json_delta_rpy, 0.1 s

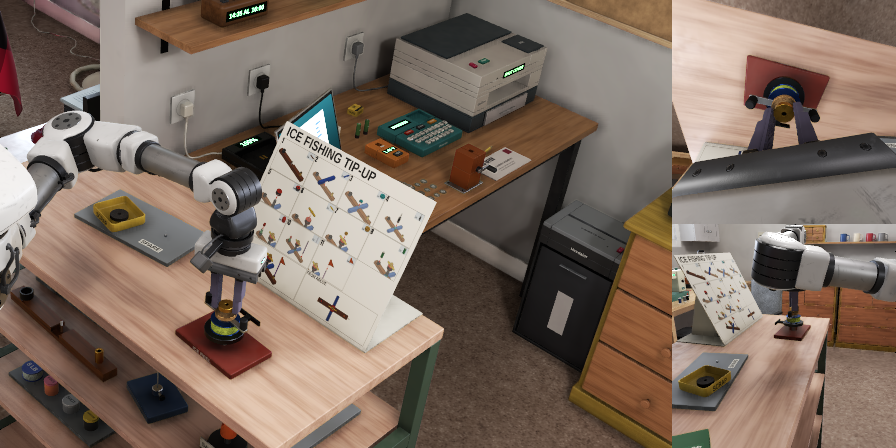R 604 -188 891, 0 0 -100, -41 91 0, 27. Camera -377 -1116 1959, 67 50 -55, 65 -75 13

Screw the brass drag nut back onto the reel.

{"arm": {"rotation": {"roll": -0.1, "pitch": 0.1, "yaw": -11.3}, "grip": 0.17}}
